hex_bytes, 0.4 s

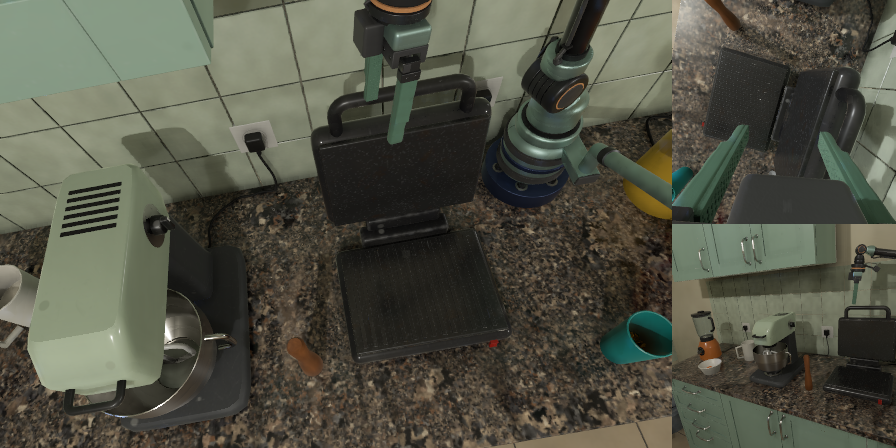R 19 400 375, -11 99 -6, -33 2 94, 70. Camera 818, -9 88 47, 99 10 0

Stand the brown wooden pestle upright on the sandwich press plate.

B144A49F68789805BE20A
